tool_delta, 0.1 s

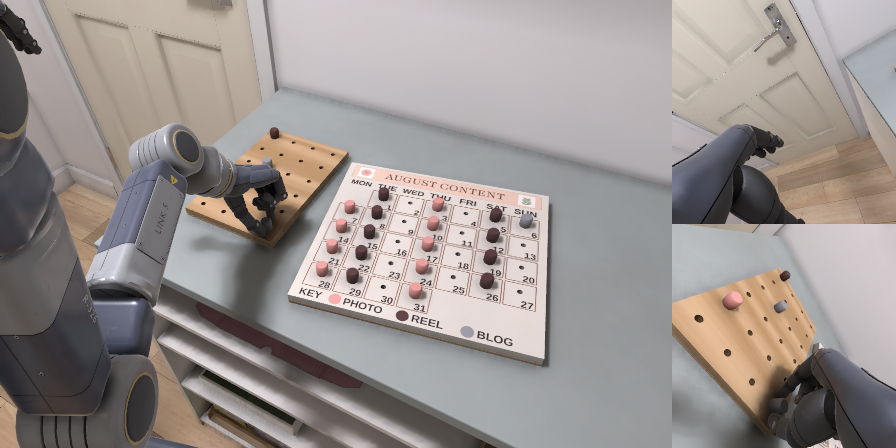R -137 559 574, 27 96 -11, 37 0 93, 9, tips 15 29 124, 15 64 125, 6 43 74, -10 40 66, -22 39 60. L -541 347 735, 0 100 0, -23 0 -97, 96, tips 15 12 123, 21 -106 124, 4 -106 125, -13 -107 122, -28 -104 102. Base. Camera 1353, -2 70 71, 100 3 0

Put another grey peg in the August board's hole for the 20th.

R500500500500500500494t500504500i501495500m500500500r500500500l501500500 L500500500
